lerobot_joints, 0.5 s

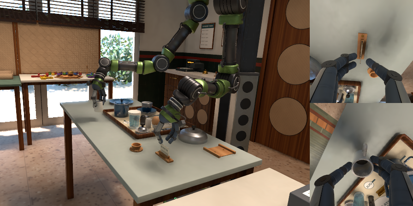R joints 0 28 65 36 -73 115, 670 -159 105, 0 0 -100, -50 -87 0, 40, tips 0 -28 145, 12 29 147, -12 29 147. L joints 39 -16 113 24 -63 161, 382 378 83, 7 -19 -98, 94 34 0, 21, tips 0 19 146, 12 -18 147, -12 -19 147. Torso joints 745. Base. Camera 611 1277 448, -19 -96 -23, -98 18 5
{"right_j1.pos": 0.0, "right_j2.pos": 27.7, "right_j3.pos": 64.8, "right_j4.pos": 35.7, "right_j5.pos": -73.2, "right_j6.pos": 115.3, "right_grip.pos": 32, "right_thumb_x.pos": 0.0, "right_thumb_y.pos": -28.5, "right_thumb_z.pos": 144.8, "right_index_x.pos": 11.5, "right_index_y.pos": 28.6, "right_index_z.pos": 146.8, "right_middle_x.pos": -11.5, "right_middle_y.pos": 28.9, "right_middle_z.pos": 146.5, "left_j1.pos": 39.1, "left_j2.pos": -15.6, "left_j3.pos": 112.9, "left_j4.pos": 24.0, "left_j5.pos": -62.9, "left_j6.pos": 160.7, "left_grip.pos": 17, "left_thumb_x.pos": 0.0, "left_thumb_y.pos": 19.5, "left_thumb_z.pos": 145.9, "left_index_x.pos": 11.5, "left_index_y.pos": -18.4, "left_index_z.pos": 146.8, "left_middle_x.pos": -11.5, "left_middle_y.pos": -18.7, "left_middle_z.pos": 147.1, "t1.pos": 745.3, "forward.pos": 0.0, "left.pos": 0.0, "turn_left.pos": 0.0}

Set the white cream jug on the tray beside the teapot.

{"right_j1.pos": -8.0, "right_j2.pos": 8.4, "right_j3.pos": 97.7, "right_j4.pos": 22.9, "right_j5.pos": -73.0, "right_j6.pos": 144.4, "right_grip.pos": 20, "right_thumb_x.pos": 0.0, "right_thumb_y.pos": -22.1, "right_thumb_z.pos": 143.3, "right_index_x.pos": 11.5, "right_index_y.pos": 22.5, "right_index_z.pos": 145.7, "right_middle_x.pos": -11.5, "right_middle_y.pos": 23.3, "right_middle_z.pos": 145.0, "left_j1.pos": 39.0, "left_j2.pos": -15.5, "left_j3.pos": 112.8, "left_j4.pos": 24.0, "left_j5.pos": -62.9, "left_j6.pos": 160.8, "left_grip.pos": 16, "left_thumb_x.pos": 0.0, "left_thumb_y.pos": 19.4, "left_thumb_z.pos": 146.0, "left_index_x.pos": 11.5, "left_index_y.pos": -18.2, "left_index_z.pos": 146.8, "left_middle_x.pos": -11.5, "left_middle_y.pos": -18.5, "left_middle_z.pos": 147.1, "t1.pos": 745.4, "forward.pos": -0.2, "left.pos": 0.0, "turn_left.pos": 0.0}
